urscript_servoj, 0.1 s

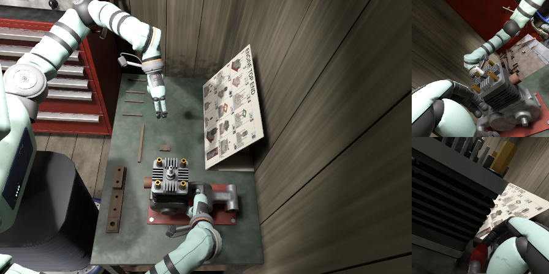R joints 73 37 -38 71 128 -84 -8, 587 -42 923, -22 32 -92, 32 92 24, 7, tips 15 25 90, 15 52 91, 5 37 55. L joints 85 89 -49 113 144 -67 -5, 474 186 1082, 8 -19 -98, -37 91 -21, 31, tips 13 -18 105, 20 -61 105, 5 -61 105. Torso joints 179. Base. Camera 512 -331 1797, 12 51 -85, 99 -2 13
servoj([1.2684, 0.6488, -0.6611, 1.2324, 2.2417, -1.4603, -0.1392]) # right
rq_move(232) # right
set_thumb([0.015, 0.025, 0.090]) # right
set_index([0.015, 0.052, 0.091]) # right
set_middle([0.005, 0.037, 0.055]) # right
servoj([1.4757, 1.5566, -0.8505, 1.9759, 2.5055, -1.1635, -0.0878]) # left
rq_move(158) # left
set_thumb([0.013, -0.018, 0.105]) # left
set_index([0.020, -0.061, 0.105]) # left
set_middle([0.005, -0.061, 0.105]) # left
set_torso([0.179])
set_base([0.000, 0.000, 0.0000])

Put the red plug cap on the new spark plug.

servoj([1.3248, 0.6653, -0.6670, 1.2169, 2.2717, -1.4936, -0.0759]) # right
rq_move(255) # right
set_thumb([0.015, 0.032, 0.087]) # right
set_index([0.016, 0.044, 0.088]) # right
set_middle([0.005, 0.038, 0.053]) # right
rq_move(156) # left
set_index([0.020, -0.060, 0.105]) # left
set_base([0.000, 0.000, -0.0001])
